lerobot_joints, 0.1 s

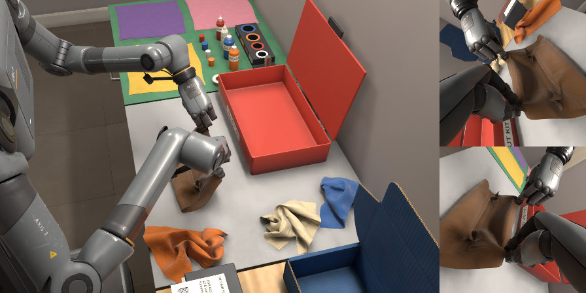R joints 13 41 -30 120 52 -62 -39, 520 -106 89, 31 -2 -95, 20 98 5, 0, tips 14 40 125, 24 52 125, 6 44 67, -13 41 61. L joints 15 29 -29 116 48 -70 -45, 524 61 89, 31 -1 -95, -11 99 -4, 0, tips 15 -38 124, 24 -50 125, 6 -44 68, -13 -41 60. Torso joints 690. Base. Camera 300 -844 971, 20 67 -72, 96 -28 1
{"right_j1.pos": 13.4, "right_j2.pos": 41.2, "right_j3.pos": -30.2, "right_j4.pos": 119.9, "right_j5.pos": 52.0, "right_j6.pos": -61.9, "right_j7.pos": -38.7, "right_grip.pos": 0, "right_thumb_x.pos": 14.5, "right_thumb_y.pos": 39.6, "right_thumb_z.pos": 124.7, "right_index_x.pos": 23.9, "right_index_y.pos": 51.7, "right_index_z.pos": 125.3, "right_middle_x.pos": 5.6, "right_middle_y.pos": 44.4, "right_middle_z.pos": 67.3, "right_ring_x.pos": -13.3, "right_ring_y.pos": 41.1, "right_ring_z.pos": 60.5, "left_j1.pos": 15.1, "left_j2.pos": 28.5, "left_j3.pos": -29.1, "left_j4.pos": 115.6, "left_j5.pos": 47.9, "left_j6.pos": -69.8, "left_j7.pos": -45.4, "left_grip.pos": 0, "left_thumb_x.pos": 14.8, "left_thumb_y.pos": -37.9, "left_thumb_z.pos": 124.3, "left_index_x.pos": 23.8, "left_index_y.pos": -50.4, "left_index_z.pos": 124.8, "left_middle_x.pos": 5.6, "left_middle_y.pos": -44.2, "left_middle_z.pos": 67.5, "left_ring_x.pos": -13.3, "left_ring_y.pos": -41.0, "left_ring_z.pos": 60.2, "t1.pos": 690.4, "forward.pos": 0.0, "left.pos": 0.0, "turn_left.pos": 0.0}

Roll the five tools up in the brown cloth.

{"right_j1.pos": 10.8, "right_j2.pos": 42.6, "right_j3.pos": -29.8, "right_j4.pos": 124.8, "right_j5.pos": 49.5, "right_j6.pos": -62.2, "right_j7.pos": -36.8, "right_grip.pos": 0, "right_thumb_x.pos": 16.7, "right_thumb_y.pos": 49.9, "right_thumb_z.pos": 122.0, "right_index_x.pos": 22.8, "right_index_y.pos": 42.5, "right_index_z.pos": 122.1, "right_middle_x.pos": 5.6, "right_middle_y.pos": 44.4, "right_middle_z.pos": 67.2, "right_ring_x.pos": -13.4, "right_ring_y.pos": 41.4, "right_ring_z.pos": 60.1, "left_j1.pos": 12.4, "left_j2.pos": 29.7, "left_j3.pos": -29.3, "left_j4.pos": 120.6, "left_j5.pos": 45.8, "left_j6.pos": -70.0, "left_j7.pos": -44.1, "left_grip.pos": 0, "left_thumb_x.pos": 17.0, "left_thumb_y.pos": -46.2, "left_thumb_z.pos": 122.1, "left_index_x.pos": 22.9, "left_index_y.pos": -43.7, "left_index_z.pos": 122.3, "left_middle_x.pos": 5.6, "left_middle_y.pos": -44.0, "left_middle_z.pos": 67.2, "left_ring_x.pos": -13.4, "left_ring_y.pos": -41.3, "left_ring_z.pos": 59.8, "t1.pos": 690.3, "forward.pos": 0.0, "left.pos": 0.0, "turn_left.pos": 0.0}
